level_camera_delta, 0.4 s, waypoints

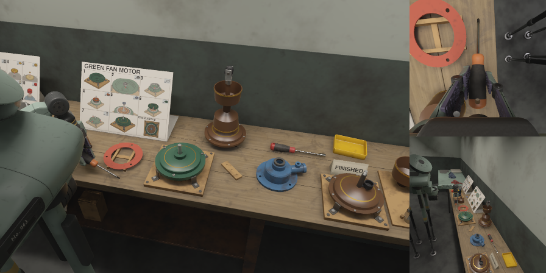R -454 863 880, 18 98 -6, -31 0 -95, 31. Base. Camera 934, 0 65 76, 100 -1 0

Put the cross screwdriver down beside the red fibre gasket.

R485539506505500516491 B500500500
